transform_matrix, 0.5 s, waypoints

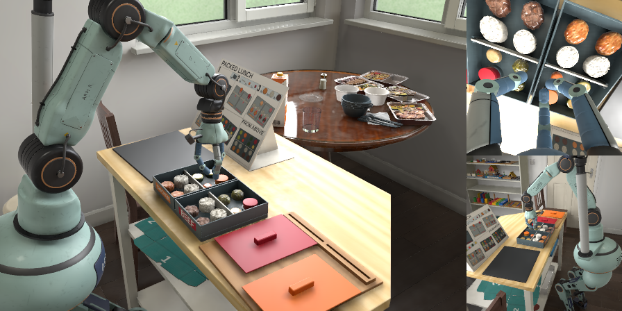R 369 158 96, -5 -15 -99, -15 98 -14, 26, tips 0 -40 147, 10 6 147, -10 6 147. Base. Camera 196 -1033 752, 18 88 -45, 98 -20 0
matrix: -0.987 -0.154 -0.047 0.369 -0.146 0.978 -0.149 0.158 0.069 -0.140 -0.988 0.096; gripper: 0.026; thumb: 0.000 -0.040 0.147; index: 0.010 0.006 0.147; middle: -0.010 0.006 0.147
base: 0.000 0.000 0.000

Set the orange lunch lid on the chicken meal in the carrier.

matrix: -0.972 -0.235 -0.022 0.426 -0.232 0.968 -0.093 -0.036 0.043 -0.085 -0.995 0.098; index: 0.010 0.005 0.147
